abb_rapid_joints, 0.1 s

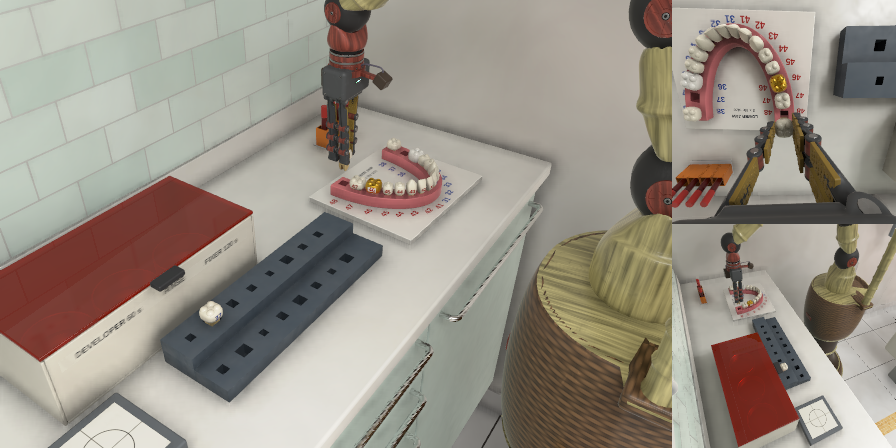R joints 9 18 26 87 0 48 -10, 624 -90 119, 1 0 -100, -1 100 0, 27. Torso joints 260. Camera 30 828 710, 45 -68 -58, -83 -56 0
MoveAbsJ [8.7,17.8,25.7,87.3,0.1,48.5,-9.5], vmax, fine, tool0;
g_MoveTo 26.6;
Set_torso [260.1];

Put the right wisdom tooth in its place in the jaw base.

MoveAbsJ [8.8,17.8,25.9,87.4,0.1,48.1,-9.5], vmax, fine, tool0;
g_MoveTo 0.1;
